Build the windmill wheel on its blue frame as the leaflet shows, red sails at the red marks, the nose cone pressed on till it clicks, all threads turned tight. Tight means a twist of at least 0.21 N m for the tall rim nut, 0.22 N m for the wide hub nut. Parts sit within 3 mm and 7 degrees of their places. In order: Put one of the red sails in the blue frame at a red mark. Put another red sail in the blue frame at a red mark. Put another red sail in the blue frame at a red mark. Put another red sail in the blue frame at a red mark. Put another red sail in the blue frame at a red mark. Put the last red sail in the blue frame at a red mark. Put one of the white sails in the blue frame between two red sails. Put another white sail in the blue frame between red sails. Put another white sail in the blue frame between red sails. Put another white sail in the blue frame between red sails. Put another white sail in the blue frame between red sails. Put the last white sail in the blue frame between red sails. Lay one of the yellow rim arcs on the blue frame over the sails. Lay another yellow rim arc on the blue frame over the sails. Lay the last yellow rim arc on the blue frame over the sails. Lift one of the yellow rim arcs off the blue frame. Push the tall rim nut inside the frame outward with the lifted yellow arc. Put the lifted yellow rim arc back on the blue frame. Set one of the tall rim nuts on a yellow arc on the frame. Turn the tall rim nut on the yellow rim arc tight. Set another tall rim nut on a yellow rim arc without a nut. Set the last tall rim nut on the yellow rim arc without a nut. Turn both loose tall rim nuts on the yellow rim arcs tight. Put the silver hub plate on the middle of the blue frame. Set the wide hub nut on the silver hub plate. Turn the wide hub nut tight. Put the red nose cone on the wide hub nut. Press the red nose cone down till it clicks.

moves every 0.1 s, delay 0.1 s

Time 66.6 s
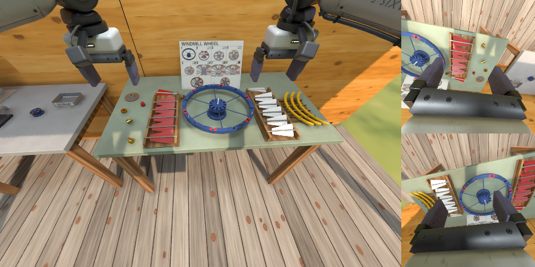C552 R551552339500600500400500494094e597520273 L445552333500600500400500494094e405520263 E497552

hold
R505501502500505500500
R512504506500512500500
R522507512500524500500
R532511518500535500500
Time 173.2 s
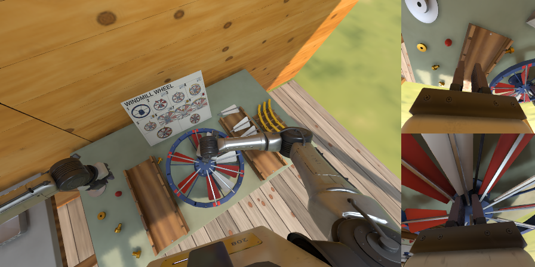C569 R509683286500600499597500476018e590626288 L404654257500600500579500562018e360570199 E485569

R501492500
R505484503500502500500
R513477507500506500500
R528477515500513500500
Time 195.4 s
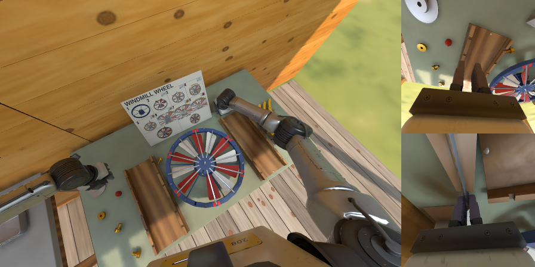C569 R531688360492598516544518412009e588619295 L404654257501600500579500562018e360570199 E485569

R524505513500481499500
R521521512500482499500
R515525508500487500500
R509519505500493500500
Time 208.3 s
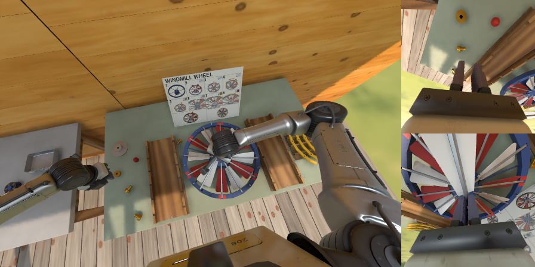C569 R521654280500600499413500550006e600602300 L404654257501600500579500562018e359570200 E485569

hold
hold
hold
hold
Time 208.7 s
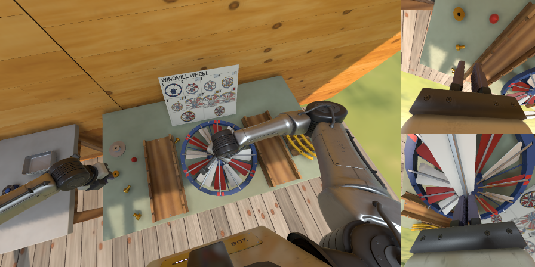C569 R521654281500600500413500550006e600602300 L404654257500600500579500562018e360570199 E485569

hold
R500500500
hold
hold
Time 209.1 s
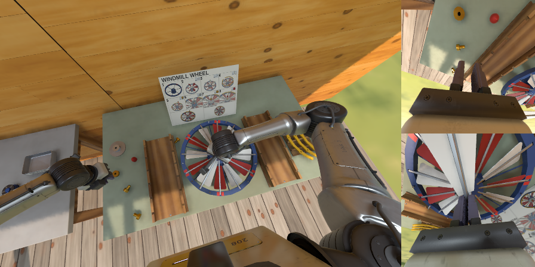C569 R521654281500600500413500550006e600602300 L404654257500600500579500562018e360570199 E485569

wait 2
R500499500
R500500499499500501500
R499511499498500501500
R499526499497500501500
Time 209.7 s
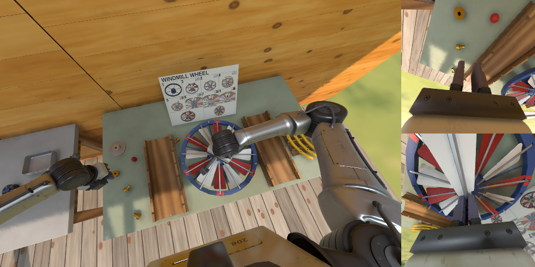C569 R521655281499600499413500550006e600603299 L404654257501600500579500562018e359570199 E485569

R499541499497500501500
R500548498
R500541499499500501500
R500528499
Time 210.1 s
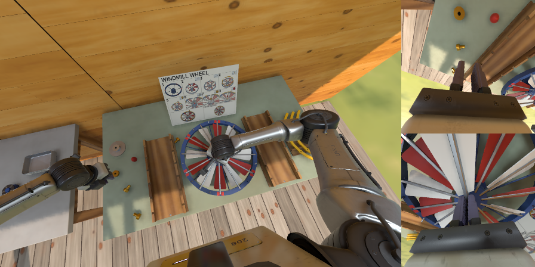C569 R520672280498600496413501550006e600611295 L404654257500600500579500562018e360570199 E485569

R500513500
hold
hold
R501504501494500491500
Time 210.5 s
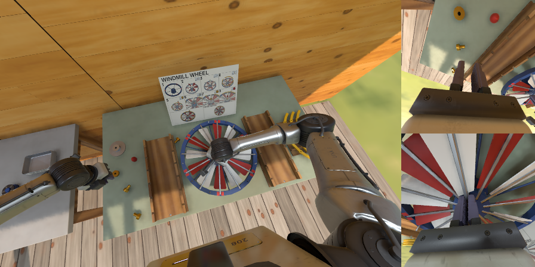C569 R520676280498600496413500550006e600612295 L404654257500600500579500562018e360570199 E485569

R501508502490500484500
R499509502491500487500
R499509501
R502509499
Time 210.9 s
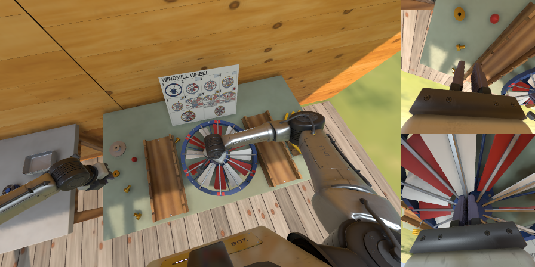C569 R520679281513598485415519549006e593613297 L404654257500600500579500562018e360570199 E485569

R501508499
R499505501
R500503502
R501502502501500499500
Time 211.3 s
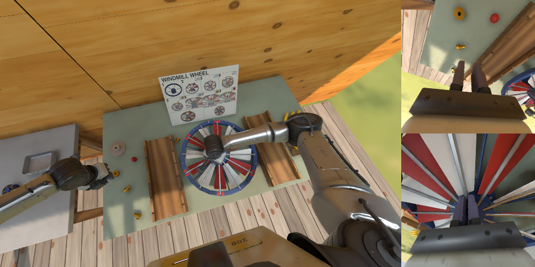C569 R521682281513598485415519549006e593614296 L404654257500600500579500562018e360570199 E485569

R501501501503500498500
R500501500504500498500
R500501500503500499500
hold
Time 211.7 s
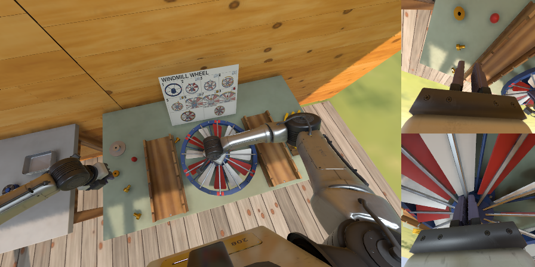C569 R521682281515598490415519549006e592614296 L404654257500600500579500562018e360570199 E485569

hold
R500500500500500499520
hold
hold
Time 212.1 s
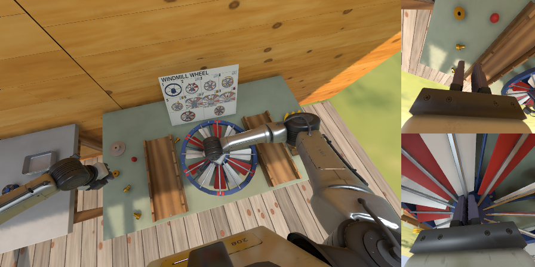C569 R521682281516598490415519549006e591615297 L404654257500600500579500562018e360570199 E485569

hold
hold
hold
hold
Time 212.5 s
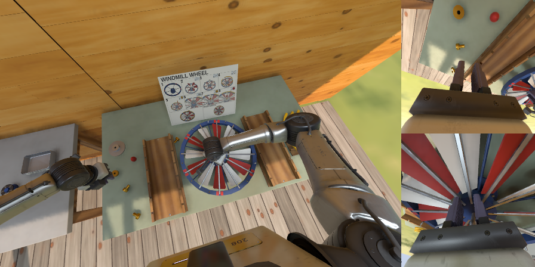C569 R522682281517598490416520550024e591614297 L404655257501600500579500562018e359570200 E485569

R496502502500500501500
R497501502
R498497502
R498490502
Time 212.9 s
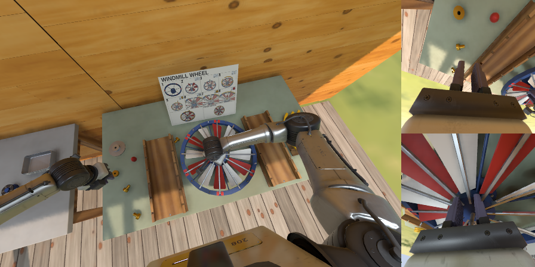C569 R521681281516598490416519550026e591614297 L404654257501600500579500562018e359570199 E485569

R500474500
R503461500500501500500
R510456503500505501500
R520461505501511501500
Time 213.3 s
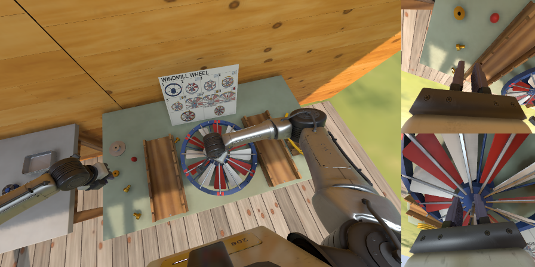C569 R522668282515598490417518552026e595608299 L404654257500600500579500562018e360570199 E485569

R537474509501521501500
R551487512501528501500
R560496514501533501500
R563499515502534501500
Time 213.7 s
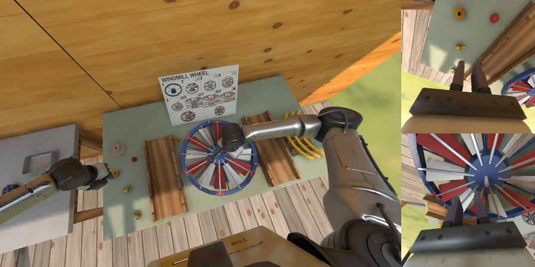C569 R537660285510599488435516574026e610602295 L404654257501600500579500562018e360570199 E485569

R562500516503535501500
R563501516503535501500e554469458
R563501516503535501500
R563500517503535500500
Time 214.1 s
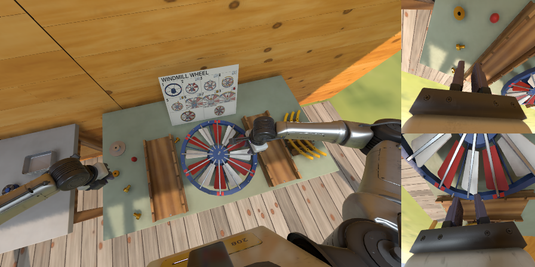C569 R566661293501599489485512598026e639589274 L404654257501600500579499562018e359570199 E485569

R561502516503534500500
R559505516503532500500
R555512515503530499500
R551518514502528499500
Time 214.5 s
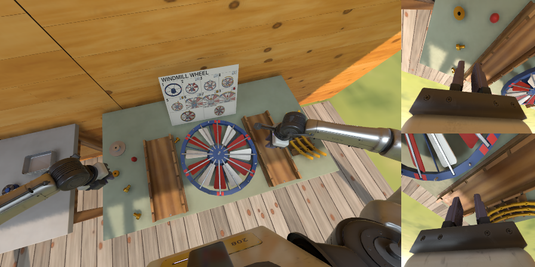C569 R591663299497600493530508595026e650579260 L404654257501600500579500562018e359570199 E485569

R546523512502525499500
R544525511502524499500
R543527511502524498500
R544527512502524498500
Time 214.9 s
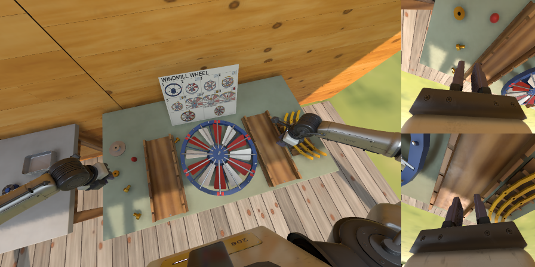C569 R607671304497600496558505581026e652577256 L404654257501600500579500562018e360570199 E485569

R543527512502523498500
R543526511501523498500
R541525510501523498500
R539523510501521498500
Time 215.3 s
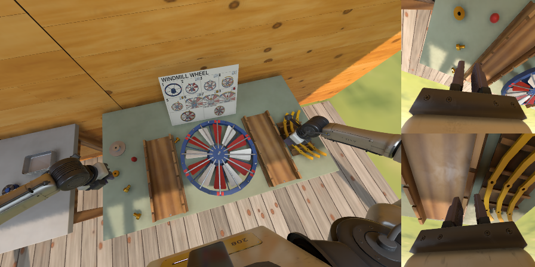C569 R627684309499600499584502554026e651580257 L404654257500600500579500562018e360570199 E485569

R530518508501516499500
R519512505501510499500
R509505502501505499500
R503502500
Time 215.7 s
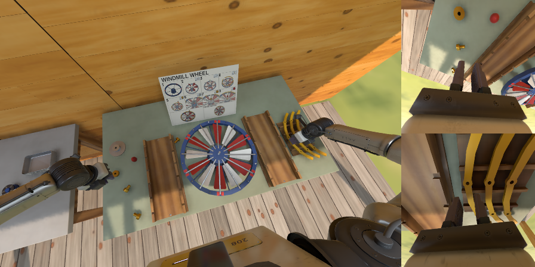C569 R636689311500600500592500539026e650583258 L404654257500600500579500562018e360570199 E485569

hold
hold
R499508501
R499515501e494508510
R499519500499499500500e493510510
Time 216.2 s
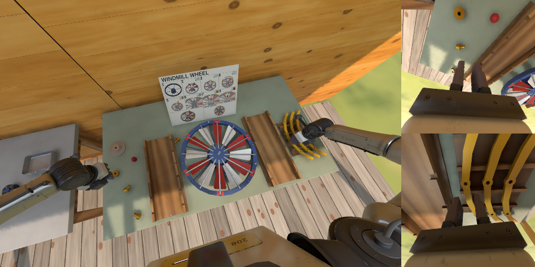C569 R636691311500600500592500539026e649585259 L404654257501600500579500562018e359570199 E485569

R500515501
R501510500
hold
hold
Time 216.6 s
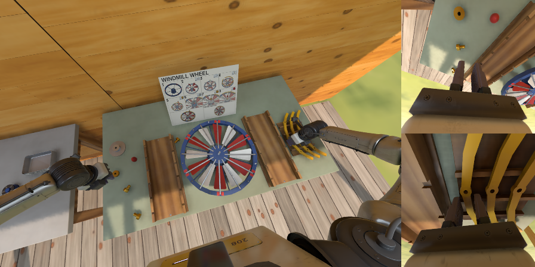C569 R636696312500600499592500540026e648587261 L404654257500600500579500562018e360570199 E485569

hold
R499500500500500500474
hold
hold
hold
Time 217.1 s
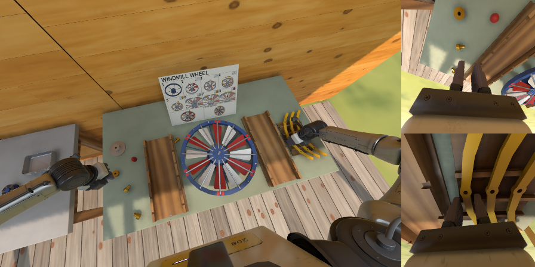C569 R636697312500600499592500540025e648587261 L404654257500600500579500562018e360570199 E485569

hold
hold
R500496500
R500490500
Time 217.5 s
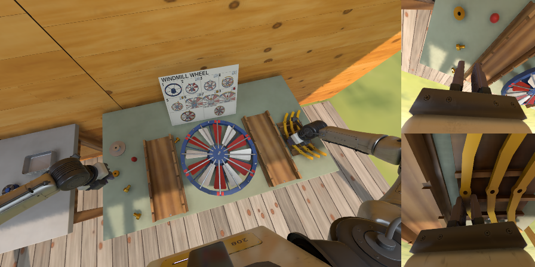C569 R636697312500600499592500540013e648587261 L404654257500600500579500562018e360570199 E485569

R500486500
R498487501500501500500
R489487503500505500500
R474485505500509500500
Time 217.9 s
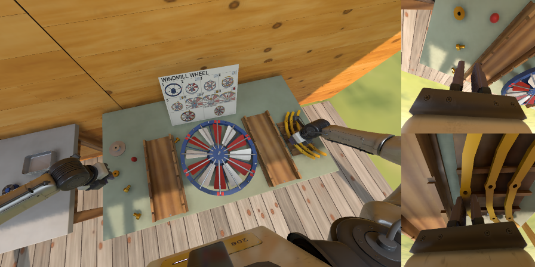C569 R635692312500600499592500539013e649584260 L404654257501600500579500562018e359570199 E485569

R459482508500514500500
R447481510500518500500
R440481511500520500500
R438481511500521500500
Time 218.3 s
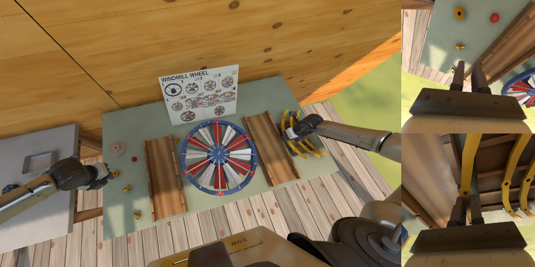C569 R620685314500600499598500522013e648584262 L404654257501600500579500562018e359570199 E485569

R438481511500522500500
R438481511500522500500
R438484512500522500500e479512527
R437488512500522500500e475515529
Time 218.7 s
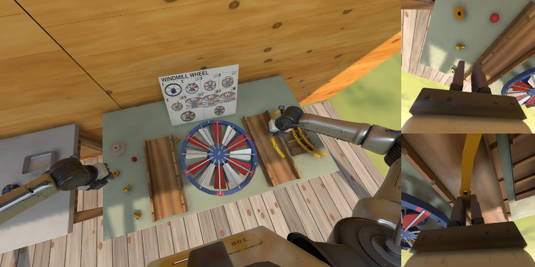C569 R595677319500600499600500492013e643588269 L404654257500600500579500562018e360570199 E485569

R436492512500522500500
R435496511500522500500
R435499511500522500500
R435500512500523500500
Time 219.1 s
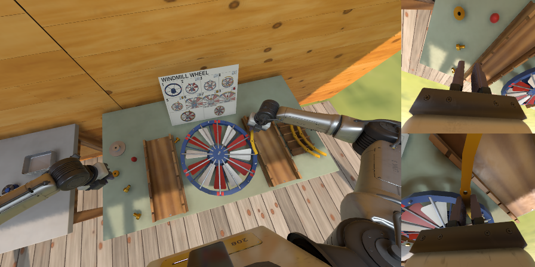C569 R566674324500600499591500458013e627598284 L404654257500600500579500562018e360570199 E485569

R435500512501523500500
R435500512501523500500e450518526
R435500511500522500500
R436500511500522500500
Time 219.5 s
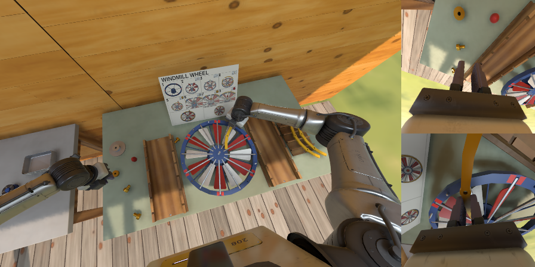C569 R539674329500600499572500431013e607607295 L404654257500600500579500562018e360570200 E485569

R437499511500522500500
R439499510501521500500
R449499509501518500500
R464500506500512500500
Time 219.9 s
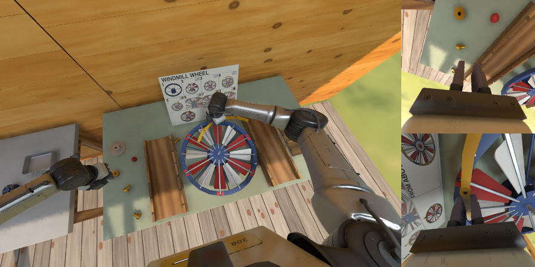C569 R514674333500600500548500412013e584612300 L404654257500600500579500562018e360570199 E485569

R481500504500507500500
R493500502
hold
R500499500
